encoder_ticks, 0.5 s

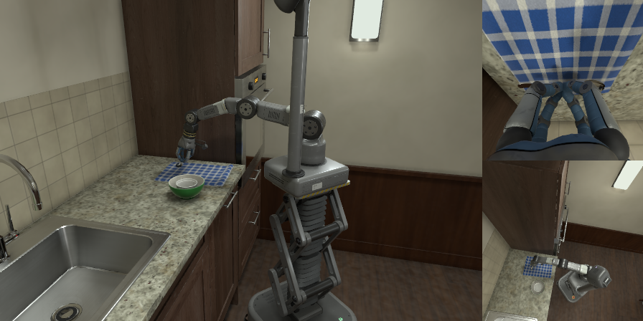R joints -41 72 39 2 54 -49, 473 396 64, 19 20 -96, 0 98 20, 0, tips 0 -7 122, 7 0 120, 0 7 120, -8 0 122. Torso joints 334. Camera -1077 980 702, 80 -47 -37, -51 -86 0
1586,2866,2486,2067,2657,1487,0,0,-7,122,7,0,120,0,7,120,-8,0,122,334

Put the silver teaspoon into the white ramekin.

1570,2829,2531,2044,2653,1500,0,0,6,114,-7,0,111,0,-7,111,10,0,110,334
